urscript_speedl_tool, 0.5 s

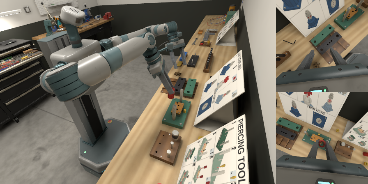R 119 439 595, 43 90 -9, -19 -1 -98, 29. L 249 501 953, 22 89 -40, -87 0 -49, 71. Base. Camera 629, -6 59 80, 100 10 0

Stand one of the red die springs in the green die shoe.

speedl(in_tool([0.071, -0.146, 0.062, 0.12, 0.00, -0.25]), a=5) # right
rq_move(254) # right
speedl(in_tool([-0.001, -0.001, 0.000, 0.00, 0.00, 0.00]), a=5) # left
rq_move(114) # left
set_base([0.000, 0.000, 0.000])
